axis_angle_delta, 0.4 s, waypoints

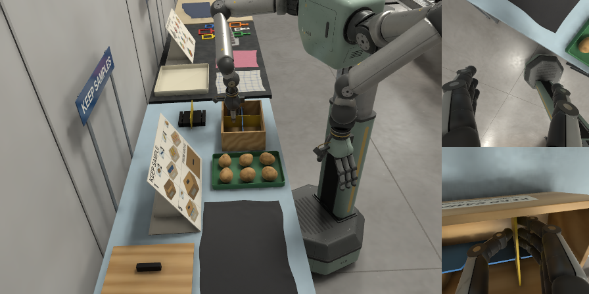R 397 -252 62, -8 -13 -99, -41 -90 15, 6, tips 0 -13 144, 23 10 147, 0 10 146, -23 10 147. L 348 439 230, 0 0 -100, 0 -100 0, 126, tips 0 76 145, 23 -74 147, 0 -74 147, -23 -74 147. Base. Camera 1027 1154 1052, -29 -74 -60, -91 40 -5

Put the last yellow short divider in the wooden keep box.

right position: 0.3 -0.7 7.9; rotation: -0.01 -0.05 -1.00 2.0; gripper: 2.4; thumb: 0.0 -0.8 0.0; index: 0.0 1.0 0.0; middle: 0.0 1.0 0.0; ring: 0.0 1.0 0.0
left position: 0.0 0.0 0.0; rotation: 0.58 -0.81 -0.06 0.1
base: 0.0 0.0 0.0
